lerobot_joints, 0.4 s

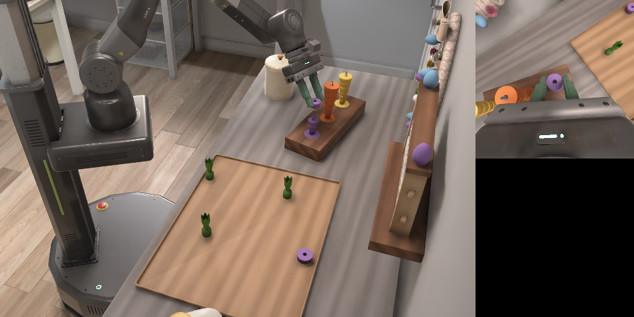R joints 3 43 90 -51 39 -84, 644 -177 164, 29 -50 -82, -87 -49 0, 32. Torso joints 412. Base. Camera 229 -1293 934, 13 76 -64, 98 -18 -1
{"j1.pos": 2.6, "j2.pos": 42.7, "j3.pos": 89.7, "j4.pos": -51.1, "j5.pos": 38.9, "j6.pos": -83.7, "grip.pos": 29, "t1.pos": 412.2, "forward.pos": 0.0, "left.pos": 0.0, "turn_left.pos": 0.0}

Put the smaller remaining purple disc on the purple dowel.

{"j1.pos": 3.0, "j2.pos": 45.0, "j3.pos": 90.9, "j4.pos": -54.8, "j5.pos": 36.5, "j6.pos": -79.4, "grip.pos": 0, "t1.pos": 412.2, "forward.pos": -0.1, "left.pos": 0.1, "turn_left.pos": 0.0}
